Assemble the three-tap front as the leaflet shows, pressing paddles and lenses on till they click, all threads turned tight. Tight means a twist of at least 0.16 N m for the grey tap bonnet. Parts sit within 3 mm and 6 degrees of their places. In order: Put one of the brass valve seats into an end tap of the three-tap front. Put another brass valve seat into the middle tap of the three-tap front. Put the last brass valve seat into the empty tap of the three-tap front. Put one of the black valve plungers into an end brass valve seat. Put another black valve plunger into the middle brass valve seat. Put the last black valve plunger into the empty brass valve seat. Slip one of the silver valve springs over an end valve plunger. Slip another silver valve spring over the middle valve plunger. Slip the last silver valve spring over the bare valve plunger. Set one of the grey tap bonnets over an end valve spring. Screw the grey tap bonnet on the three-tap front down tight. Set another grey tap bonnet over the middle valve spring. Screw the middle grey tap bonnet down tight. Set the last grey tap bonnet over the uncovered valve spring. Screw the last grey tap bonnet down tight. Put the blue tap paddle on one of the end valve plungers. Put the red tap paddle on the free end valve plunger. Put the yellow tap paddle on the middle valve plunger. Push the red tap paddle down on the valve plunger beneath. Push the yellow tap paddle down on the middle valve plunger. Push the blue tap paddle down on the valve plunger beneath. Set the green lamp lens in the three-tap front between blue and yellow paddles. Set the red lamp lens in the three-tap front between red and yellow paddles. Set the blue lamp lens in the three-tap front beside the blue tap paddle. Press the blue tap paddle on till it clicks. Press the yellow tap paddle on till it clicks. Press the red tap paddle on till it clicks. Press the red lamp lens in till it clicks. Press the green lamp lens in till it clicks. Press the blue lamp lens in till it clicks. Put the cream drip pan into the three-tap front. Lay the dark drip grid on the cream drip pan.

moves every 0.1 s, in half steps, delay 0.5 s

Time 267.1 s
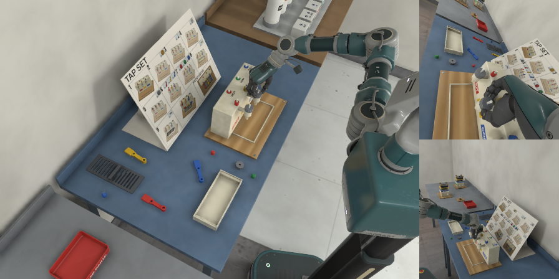C553 R566763508500600500408500461025t514525624i524564625m506565625r490540562l479540556e651681484

R503500507502550500500t516538484m499476489l500501498
R501500504500536500500t517537484i496484494m502478490r499501499
hold
Rt519537484i495483493r499502499
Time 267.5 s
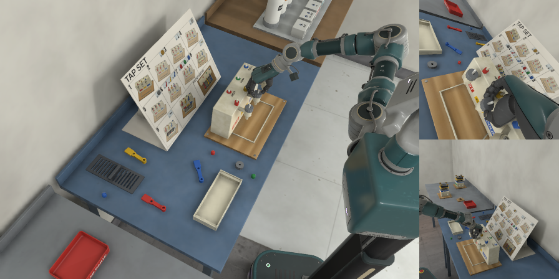C553 R566763507500600499400500495023t507526623i524561624m507566625r491540559l479541553e655676482

hold
Rt518534486i496483493m503482491
Rt509516496i498492497m502492497
R502502498500500498500t499500500i501500500m499500500r500499500
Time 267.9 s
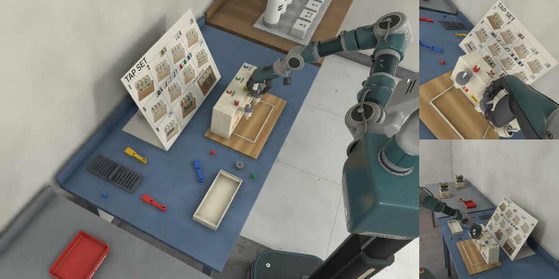C553 R566763508499600500403499523021t506527623i525562625m505564625r490541557l478542551e651666481

Rt498499500i500501500m498501500
R503502497500502498500t499499500i500501500m499502500
R502502498500498498500t501498500i499502500m499502500
R502502498500486498500t501496500i499503500m499503500
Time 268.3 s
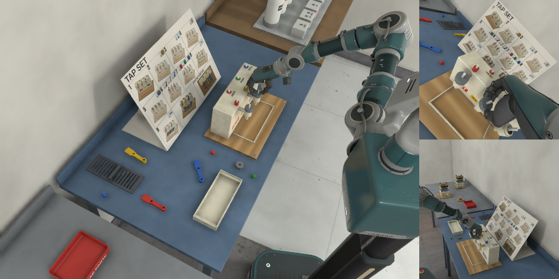C553 R566763508499600500403499523021t508527623i526563625m505563625r490543556l478542551e651665481

R502502498500468498500t504495500i499507500m501508500r500498503l500498504
R501500496500450500500t506497501i498507501m503508501r500499506l500499503
R497500493500438500500t506499501i498506500m503508501l501498505
R495498495500426500500t505501501i498502500m504505501r500500503l501500503
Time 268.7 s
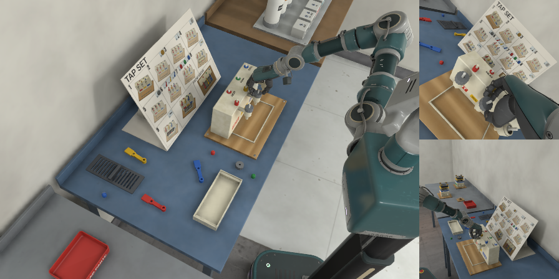C553 R566763508499600500403499523025t506525623i526565625m503565625r490542556l478542551e651665481

R497498495500420500500t503503501i499497500m502498500r500500505l501499505
R498496498500444500500t502506500i500496500m501495500
R500498498500478500500i500495500m500494500
R503498497500496500500t500501500i500495500m500495500
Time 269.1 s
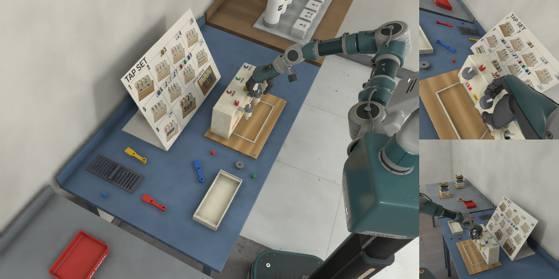C553 R567763508500600500400500497038t511520624i525573625m504573625r490540560l478540554e655673481

Ri500495500m500495500
Ri500495500m500494500
Rt500502500i500499500m500499500
Rt501517496i499494498m499494497r500500499l500500499
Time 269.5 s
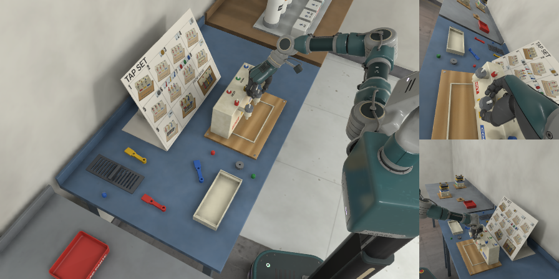C553 R566763508500600500411500454033t515523625i523571625m507571625r490540566l479539559e650682484

Rt503533489i498487496m499487494r500500497l500500497
Rt504538484i498483494m499483492l501500497
R498498498500502500500t502529489i498487495m500487494r500500497
R498500498500518500500t502528490m500486494r500500497l501501497
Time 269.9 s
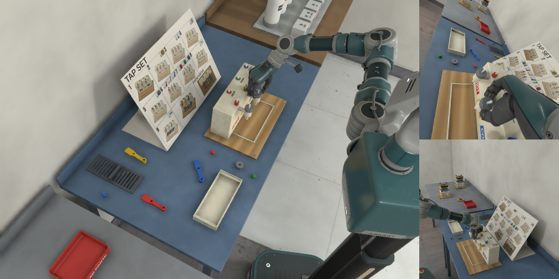C553 R566763508500600500412500453029t515522625i524566626m507567626r490540566l479539560e650682484

R498500498502538500500t502530489i498486496m500485494
R498500498502548500500t504534486i498485495m499484493r500500497l500500498
R498500500500552500500t507538484i498483495m499482492r500501497l500500498
R500500502500552500500t510539482i497483494m498480491l500500498
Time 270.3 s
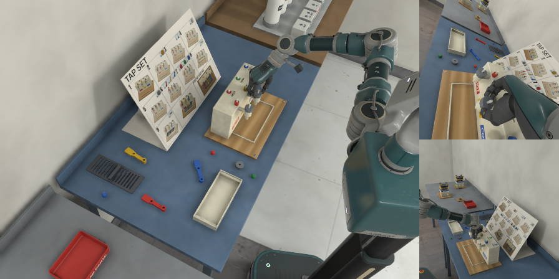C553 R566763508500600500411500454024t516527624i524565625m506566625r490540563l479539557e650682484

R499502504502552500500t513539482i497485494r500501497l500501498
R499502506502552498500m498479490
R500500508502550498500t517538483m499478490r500501498l500501499
R500500508502536500500t519538482i497487495l500501499
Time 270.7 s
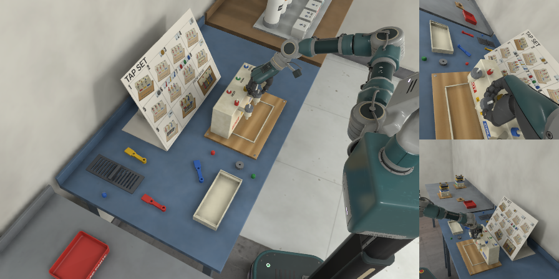C553 R566763507499600500403499478024t510527624i524564624m507567625r490540560l479540554e653679482

Rt522538482m497476489r500502499
hold
Rt525539482
R500498508500504500500t520535486i497488496m500479491
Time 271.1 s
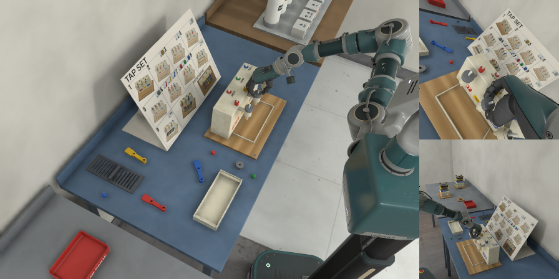C553 R566763507500600500401500513022t504528623i524561624m507569625r490541557l479541552e654671481

Rt511516496i498494498m501490497
Rt499500500i499500500m501500500
Rt499499500i499501500m500501500
Rt500498500i499502500m500502500
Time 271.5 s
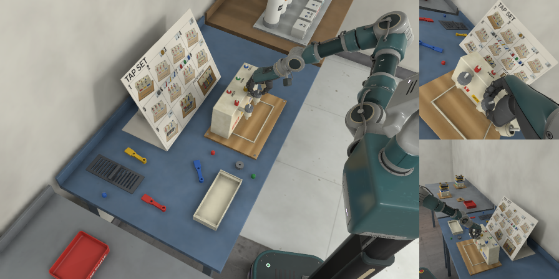C553 R566763507499600500403499522020t504529622i525561624m505568625r490543556l478542551e651665481

Rt501498500i499502500m500502500
R502500502t500497499i499502499m499504500
Rt506492501i499508500m499509500r500498503l500500503
Rt508494501i498510500m499510500r500499503l500499503
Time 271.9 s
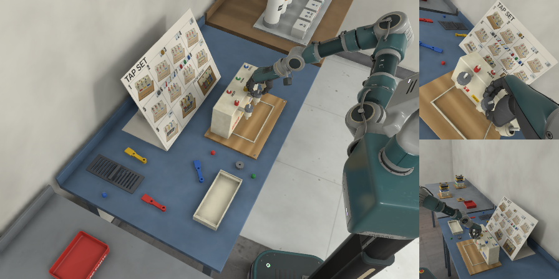C553 R566763507499600499403499523024t502527623i526562624m506570625r490543556l478542551e651665481

Rt509497502i498510501m500511500r500498506l501498506
Rt506500501i499503501m500510501l500499503
Ri500499501m500510501l500500503
Rt502500500m499510501r500500502l500500502
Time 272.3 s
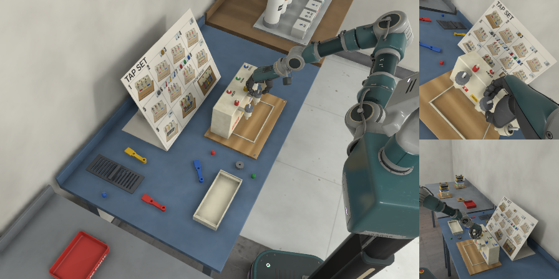C553 R566763508499600500403499524031t504523622i525568624m506571625r490543556l478541552e651665481

Rt501500500m499510501r500500502
Rm499511501r500500502
Rt501498500i500502500m499513501r500500502l501500501
R492488498t501497500i500503500m499515501
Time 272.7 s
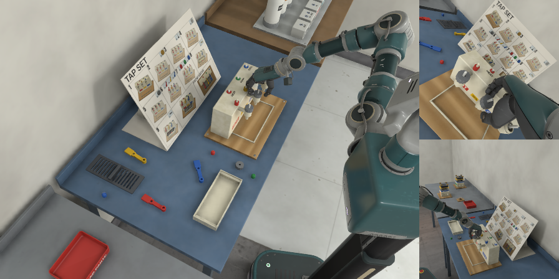C553 R567763508499600500403499524040t514520624i524575625m507574624r490541562l478540557e651665481

R493472496500498500500m498516501
R487454483500490500500t500498500m498515500r500500501l500499501
R483440465500482500500
R482450434500474498500m500497500
R478470409500468498500m501489500
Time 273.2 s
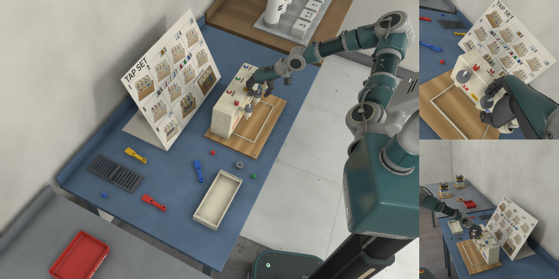C553 R567763508499600500403499524042t515519624i524575626m507576625r490541565l479540559e651664481

R472496395500462500500m501487500
R473514393498460500500
R472526397498458500500
R472534399500458500500
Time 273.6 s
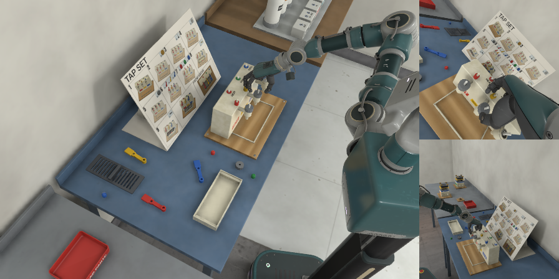C553 R564752501499600500401499512052t515516624i524577626m505591625r490541566l479539560e656662478

R473542402500458500500
R475550404500458500500
R477562411500458500500
R479572419500460500500
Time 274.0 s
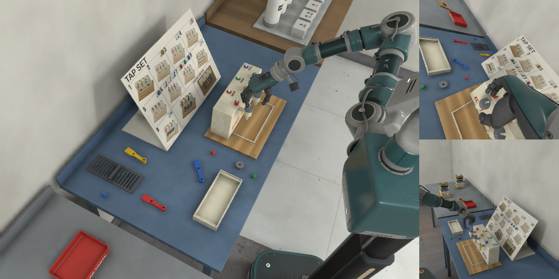C553 R558754479500600500401500483046t515516624i524577626m506578625r490541566l479539560e652665481

R484584435500462500500
R487592448500464500500
R492590461500468500500
R498582475500474500500
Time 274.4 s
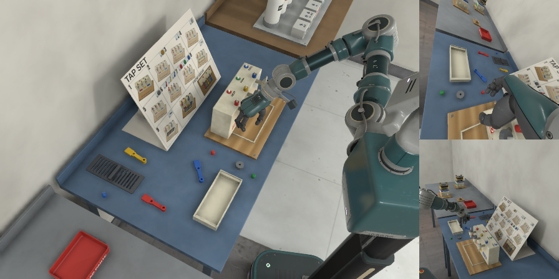C553 R554763462500600500410500457046t515516624i524577626m506578625r490541566l479539560e645671485

R499562487500484502500
R501540494
R501518496500498500500
R501506496
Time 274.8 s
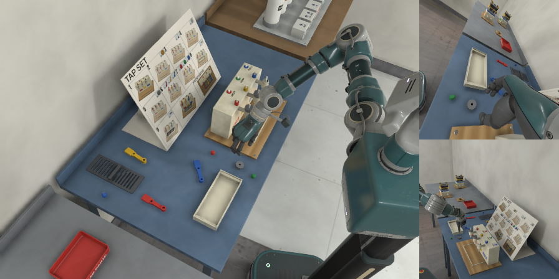C553 R550781450500600500425500434046t515516624i524577626m506578625r490541566l479539560e630683489

R501500496
hold
hold
R501508496
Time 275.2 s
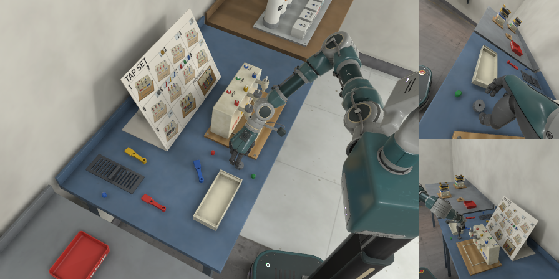C553 R549793448500600500432500427046t515516624i524577626m506578625r490541566l479539560e621692490

R499524494
R499534494
R501536496502500500500e480516498
R503530497
R501520496
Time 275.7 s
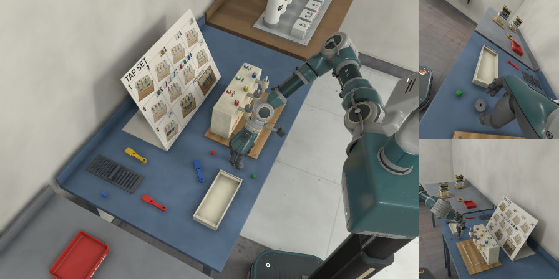C553 R549794448500600500432500427046t515516624i524577626m506578625r490541566l479539560e621693490

R503512497
hold
hold
Ri500498500m500499500
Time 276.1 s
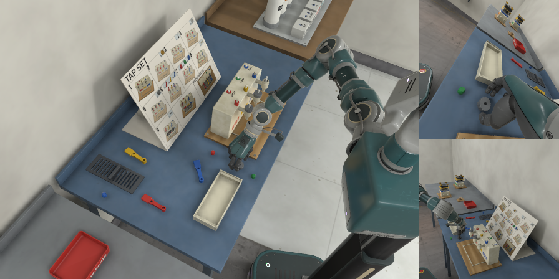C553 R549801448500600500432500427046t515516624i524577626m506578625r490541566l479539560e618696489

Rt500504500i500494500m500495500
hold
Rt500504500i500494500m501495500
Rt500504500i500494500m501495500
Rt500504500i500494500m500495500
